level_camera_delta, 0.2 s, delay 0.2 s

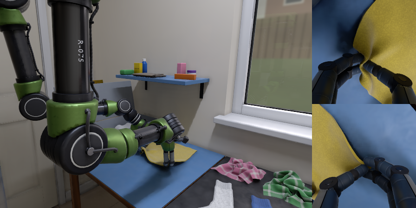R 54 422 754, 5 97 24, 13 23 -96, 0, tips 0 -1 140, 12 7 145, -12 1 143. L -63 431 907, 10 99 8, 99 -11 6, 0, tips 0 7 141, 12 -8 144, -12 -8 144. Base. Camera 467, 0 22 98, 100 -1 0

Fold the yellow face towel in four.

R450503441497507500500t500517489i500480490m500487493 L452497446501501493500t500480489i500518491m500517492 B500500500
